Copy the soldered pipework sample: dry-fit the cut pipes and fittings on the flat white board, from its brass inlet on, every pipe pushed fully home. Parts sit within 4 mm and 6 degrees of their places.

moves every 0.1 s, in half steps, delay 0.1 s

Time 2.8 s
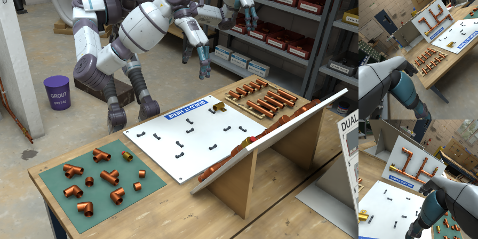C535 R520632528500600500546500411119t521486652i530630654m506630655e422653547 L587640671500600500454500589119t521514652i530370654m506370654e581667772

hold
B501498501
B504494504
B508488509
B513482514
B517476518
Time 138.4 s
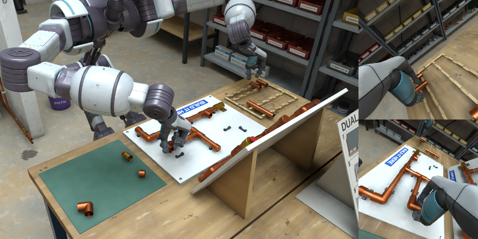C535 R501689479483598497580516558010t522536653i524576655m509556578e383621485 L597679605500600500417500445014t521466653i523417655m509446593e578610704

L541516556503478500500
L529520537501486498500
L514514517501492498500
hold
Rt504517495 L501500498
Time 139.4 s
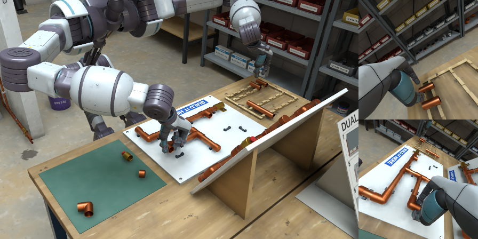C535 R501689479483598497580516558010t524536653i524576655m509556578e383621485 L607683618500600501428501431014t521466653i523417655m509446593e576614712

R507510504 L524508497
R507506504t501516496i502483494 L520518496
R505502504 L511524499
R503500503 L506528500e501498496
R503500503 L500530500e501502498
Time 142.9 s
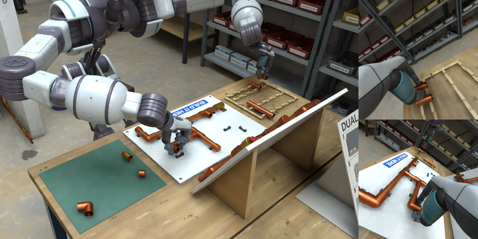C535 R506692483502600502578497563013t522533653i524578655m509556578e378629485 L606680609501600499428500431005t521460653i525424655m509446580e578611704

R498456499m500500505 L440492410t503483495m500498499e510472406
R490432497500504500500t499496500i499506500m500499510 L439496411498500499500e508482404
R477418491500508500500t499500500m500498509 L436498411498500499500e504482403
R454420479500516500500t499502500m499499508 L436500411498500499500e499482402
R431436470500524500500m499499504 L438498410498500499500e496488402
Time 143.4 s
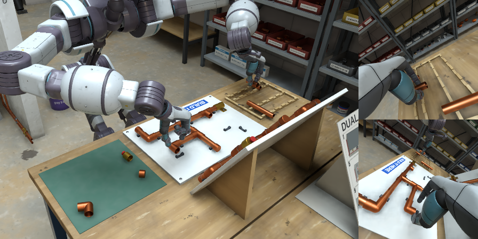C535 R503677482502600501580498560023t522527653i522587655m509554589e372621486 L588678583503600498428501431006t521460653i525424655m509444578e580603673

R413456463502528501500i500499500m500501503 L439498408497500500500e492492401
R405472461502530501500t500501500m500501502 L438500410497500500500e488492403
R403488459500532503500 L437500410497500497500e478474400
R403494459500534503500 L438500410e468460396
R402498461499534502500 L437498410497500497500e467472401
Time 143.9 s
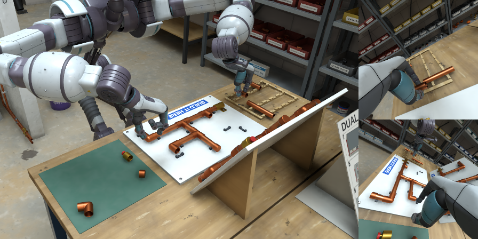C535 R482669473502600501592498539021t521529653i522587655m509554593e351619490 L573679561504600497428501431006t521460653i525424655m509444578e577600652

R400500460499532502500 L439498411e467490403
R402500461499532502500 L439498411497500500500e457478403
R405500461502532501500 L440500410497500500500e447468402
R409498462500530500500 L438498410497500497500e446480404
R418500467499526502500 L438498410497500497500e449498409
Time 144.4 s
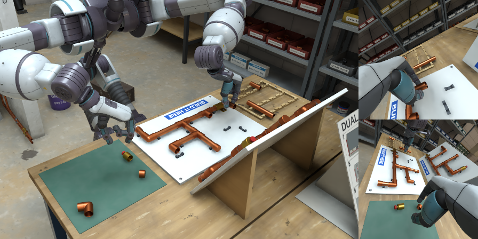C535 R456668463501600500600499509021t521529653i522587655m508554593e326621500 L557678537506600495428501431006t521460653i525424655m509444578e566593625

R436500474499522502500 L439498411e449506415
R454500480500516503500 L442500411496500499500e445506416
R475500489500508503500 L439502411e429486416
L438500410497502497500e424488417
L438498410497502497500e424500419
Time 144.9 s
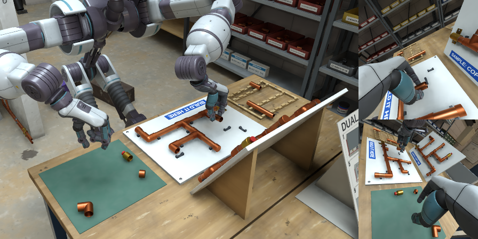C535 R440668456500600500600500492021t521529653i522587655m508554593e315624506 L540678514507600493428500430006t521460653i525424655m509444578e550592601

R500500500500500500500 L439500411497500497500
L440502410
L440504410494500498500e433544430
L439508411e441570434
Re498502499 L441516415495500496500e441590437
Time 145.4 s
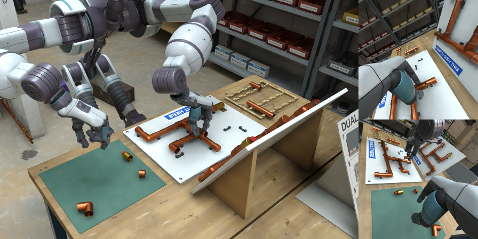C535 R440668456500600500600500491021t521529653i522587655m508554593e315624507 L524679490509599492428501430006t521460653i525424655m509444578e530598580

L452532430e448594447
L466542447t504483495e459586462
R502500501 L484546473e481574479
L497540492e501554496
L504522501e510530503
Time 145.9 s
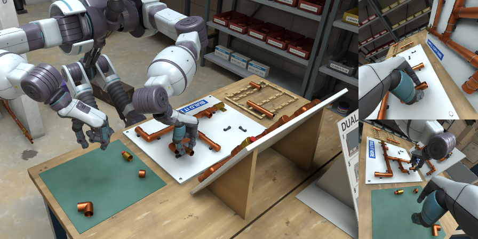C535 R440669456500600500600500491021t521529653i522587655m508554593e315624506 L512686473510599491428501430006t522460653i525424655m509444578e518620567

L503508503
hold
hold
L493508505502502501500
L489516509503504503500
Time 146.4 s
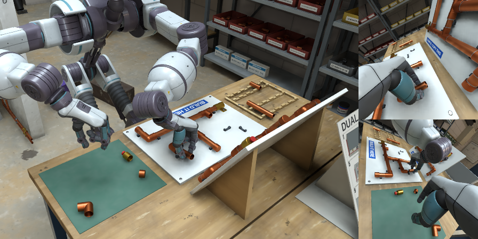C535 R440668456500600500600500492021t521529653i522587655m508554593e315624506 L512689473510599490428500430006t523460653i525424655m509444578e519624568

L489516509
L493508505
L496502505
L496500505
L496500505
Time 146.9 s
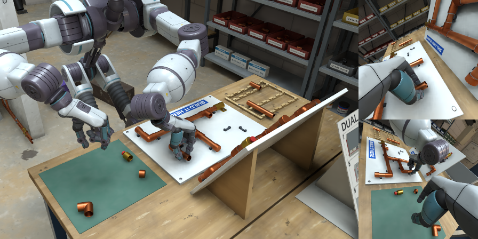C535 R440668456500600500600500492021t521529653i522587655m508554593e315624506 L510692475509599491427500432006t523460653i525424655m509444578e520625568

L497498503
L497496503502500501500
L497496503
L496500505503500503500e497492497
L496502505505500504500e497492500
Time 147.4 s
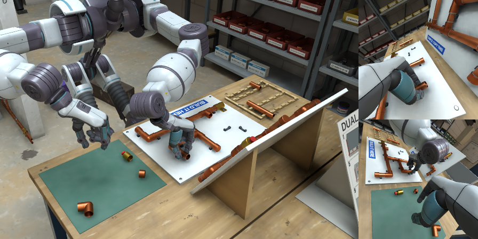C535 R440668456500600500600500492021t521529653i522587655m508554593e315624506 L509691476509599491427500432006t523460653i525424655m509444578e521625568

Le497492500
hold
hold
Lt501487497i501512496
Lt500496499i500504499
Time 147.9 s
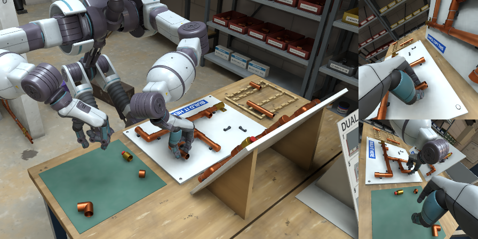C535 R440668456500600500600500492021t521529653i522587655m508554593e315624506 L509692477507600493427500432006t523460653i525424655m509444578e520624568

Lt500501500i500499500
hold
Lt500501500i500499500
hold
Lt501503500i500498500
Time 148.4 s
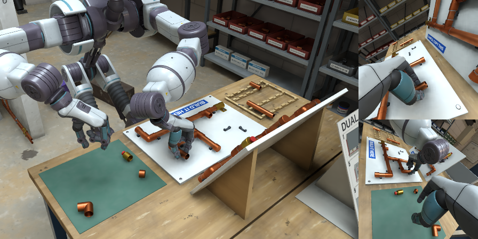C535 R440668456500600500600500492021t521529653i522587655m508554593e315624506 L509692477507600493427500432009t522463653i524422655m509444578e520624568

Lt500507500i499493500m500501504
Lt499506500m500502508
Lt499503500i499496500m500502509
Lm500501509
Lm500500503
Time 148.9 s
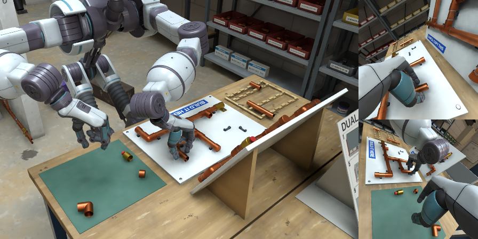C535 R440668456500600500600500492021t521529653i522587655m508554593e315624506 L509692477507600493427500432018t522469653i523415655m509446586e520624568

L503500497502500501500m500500503
L514502483505500504500m499499503
L526504467508500506500
L532504459509502508500
L531504461509502508500
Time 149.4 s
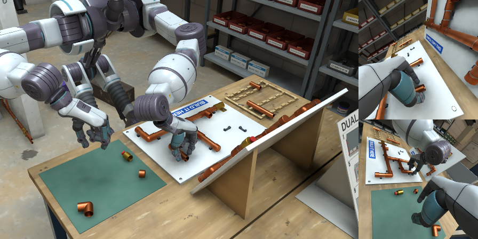C535 R440668456500600500600500492021t521529653i522587655m508554593e315624506 L512692474504600497427501432018t522469653i523415655m508446592e516625566

L519502474
hold
L503498500500500497500
hold
hold
